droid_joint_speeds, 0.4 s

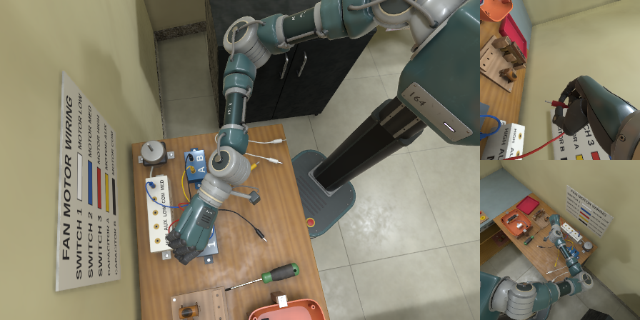R joints 32 43 -52 103 -5 -33 21, 641 -122 189, 71 -17 -68, 58 70 43, 1, tips 18 34 107, 19 56 108, 6 45 63, -10 43 56, -22 42 51. Torso joints 825. Base. Camera 578 -34 865, -25 -22 -94, -77 64 6

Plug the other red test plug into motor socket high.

[0.26, 0.10, -0.30, -0.52, -0.04, 0.60, -0.43, 0.99, 0.000, 0.000, 0.000, 0.000, 0.000, 0.000, 0.000, 0.000, 0.000, 0.000, 0.000, 0.000, 0.000, 0.000, 0.000, 0.000, 0.000, 0.000, 0.000]
